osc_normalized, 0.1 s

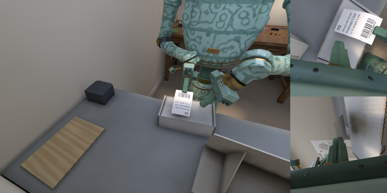R 398 -82 147, 95 9 -30, -30 -3 -95, 0. L 472 5 161, 5 -50 -86, -94 -31 13, 0. Base. Camera 947 -25 559, -70 -32 -64, -39 92 -4

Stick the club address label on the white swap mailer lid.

[0.002, 0.003, 0.001, 0.000, 0.000, 0.000, 1.00, 0.000, 0.000, 0.000, 0.000, 0.000, 0.000, 1.00, 0.000, 0.000, 0.000]
